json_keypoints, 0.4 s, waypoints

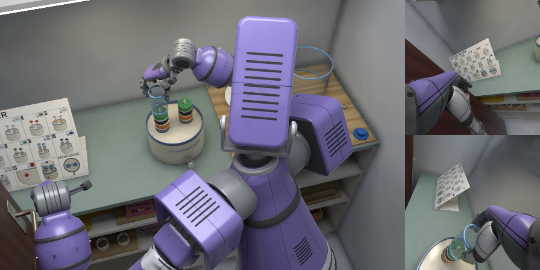R 551 -85 300, 0 -1 -100, 91 42 0, 53, tips 15 12 125, 23 80 125, 6 80 126, -10 43 56. L 392 376 312, 0 0 -100, -100 0 0, 96, tips 15 12 123, 21 -106 124, 4 -106 125, -13 -107 122. Base. Camera -299 445 1307, 48 -40 -78, -67 -74 -3
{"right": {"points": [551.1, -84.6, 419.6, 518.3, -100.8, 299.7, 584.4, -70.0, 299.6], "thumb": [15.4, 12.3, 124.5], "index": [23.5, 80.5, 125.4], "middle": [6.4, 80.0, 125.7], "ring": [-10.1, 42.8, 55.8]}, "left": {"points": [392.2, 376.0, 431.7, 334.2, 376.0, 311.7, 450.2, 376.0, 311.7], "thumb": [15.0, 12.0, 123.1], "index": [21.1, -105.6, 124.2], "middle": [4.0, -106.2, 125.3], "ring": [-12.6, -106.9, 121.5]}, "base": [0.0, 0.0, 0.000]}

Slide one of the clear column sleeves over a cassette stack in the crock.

{"right": {"points": [551.8, -83.5, 373.9, 525.7, -97.2, 254.0, 578.3, -72.8, 253.8], "thumb": [16.4, 27.3, 123.2], "index": [22.6, 74.0, 124.9], "middle": [6.4, 71.1, 124.1]}, "left": {"points": [392.2, 376.0, 431.6, 334.2, 376.0, 311.7, 450.2, 376.0, 311.6]}}
